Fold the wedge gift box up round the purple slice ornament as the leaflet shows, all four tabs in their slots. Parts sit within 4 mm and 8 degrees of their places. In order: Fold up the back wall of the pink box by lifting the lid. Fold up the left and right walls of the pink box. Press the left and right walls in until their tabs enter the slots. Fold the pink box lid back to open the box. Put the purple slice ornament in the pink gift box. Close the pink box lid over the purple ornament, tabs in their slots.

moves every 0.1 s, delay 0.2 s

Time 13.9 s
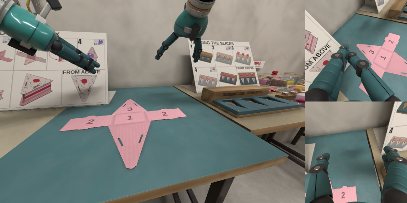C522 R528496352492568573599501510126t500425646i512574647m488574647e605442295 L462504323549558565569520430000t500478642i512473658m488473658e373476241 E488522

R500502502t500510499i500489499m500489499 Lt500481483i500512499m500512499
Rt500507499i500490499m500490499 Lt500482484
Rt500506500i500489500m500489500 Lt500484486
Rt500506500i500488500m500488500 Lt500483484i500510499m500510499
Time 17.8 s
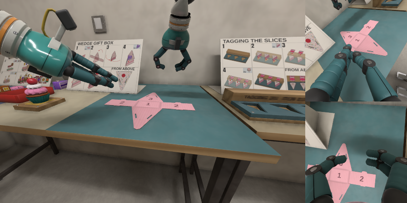C522 R522510360498588548600503500042t500470629i512529631m488529631e592447303 L476515313563555555544533416000t500484641i512480657m488480657e376484243 E488522

R489522513484505501500 L525518484506515503500
R489521513484505500500 L522516486505513503500
R489521513485504500500 L518513489504511503500t500481482
R490519511487504500500 L513509492503508502500
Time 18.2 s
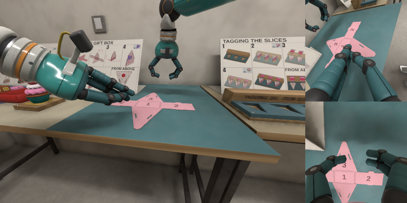C522 R518519365499597526600503491042t500470629i512529631m488529631e579453308 L488523306572554544521543412000t500484641i512480657m488480657e379488246 E488522

R492516510489504500500 L508506494502505501500t500483484
R494511507492503500500 L504503496t500482483
R497507504495502500500 L502501499500501500500
R499504502
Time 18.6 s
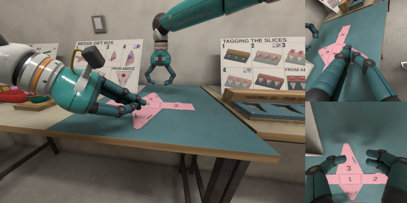C522 R513528369500600505599501485042t500470629i512529631m488529631e563461311 L494527301575554538509548413000t500484641i512480657m488480657e382491249 E488522

L500500500
R500500501
hold
hold
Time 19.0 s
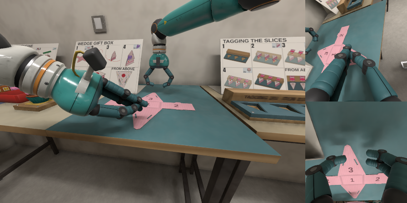C522 R512530370500600500599500483042t500470629i512529631m488529631e557464311 L494528301575554537508548413000t500484641i512480657m488480657e382491250 E488522

L500503500
L501507500t500484485
L502512501
L502515501t500484485
L501515500
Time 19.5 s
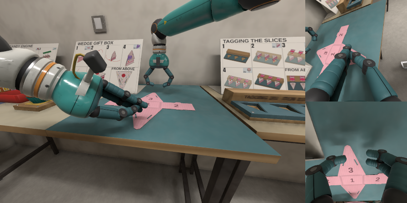C522 R512530370500600500599500483042t500470629i512529631m488529631e557464311 L494529301575554537508548413000t500484641i512480657m488480657e382492249 E488522

L500513500e502504500
L500510500
L500508500
L502508500
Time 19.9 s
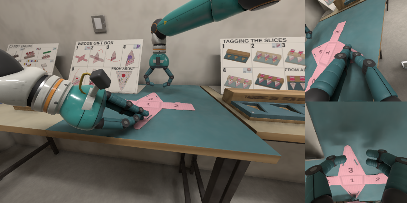C522 R512530370500600500599500483042t500470629i512529631m488529631e557463311 L495535301576554537508548413000t500484641i512480657m488480657e383495249 E488522

L504507500m500508499
L509507500t500482483m500510499
L513506499498500501500m500511498
L513506498t500483484i500505499m500513498
